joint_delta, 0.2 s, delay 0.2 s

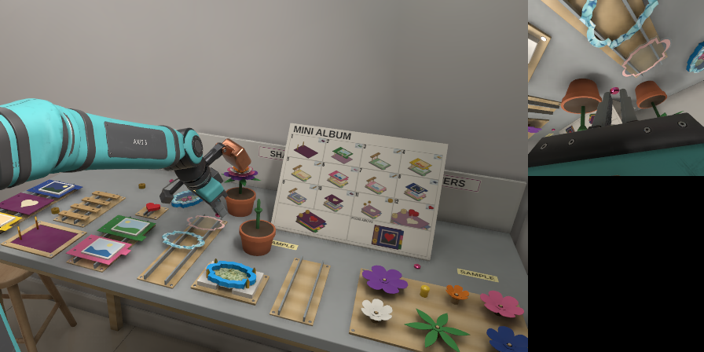R joints 13 -12 122 -18 41 41, 596 -171 91, 42 -31 -85, 67 74 7, 15. Camera -315 -360 595, 91 8 -40, 11 -99 5

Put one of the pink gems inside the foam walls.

R649405578723505068498
